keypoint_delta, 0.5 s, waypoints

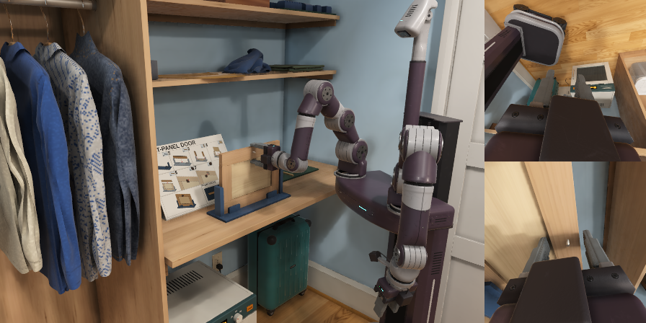R 48 399 1513, -69 0 72, 0 -100 0, 63. L 404 698 914, -5 94 33, -95 6 -32, 40. Base. Camera 1514, 0 28 96, 100 1 0

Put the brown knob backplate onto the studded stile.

R519498479500487499499515499 L500500500 B500500500
